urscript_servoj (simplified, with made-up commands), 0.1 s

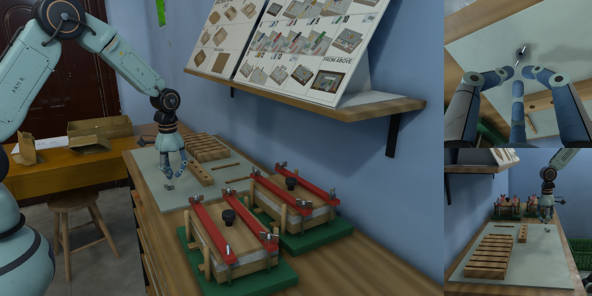R joints 4 24 106 1 42 -25, 461 -35 71, -1 0 -100, 94 35 -1, 14, tips 0 -15 146, 13 8 147, -13 8 146. Torso joints 268. Base. Camera -61 -865 513, 63 69 -35, 73 -68 -4
servoj([0.0727, 0.4269, 1.8490, 0.0128, 0.7268, -0.4380])
rq_move(229)
set_thumb([0.000, -0.015, 0.146])
set_index([0.013, 0.008, 0.147])
set_middle([-0.013, 0.008, 0.146])
set_torso([0.268])
set_base([0.000, 0.000, 0.0000])

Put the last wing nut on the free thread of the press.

servoj([0.0720, 0.4279, 1.8469, 0.0124, 0.7276, -0.4863])
set_index([0.013, 0.008, 0.146])
set_base([0.000, 0.000, -0.0002])
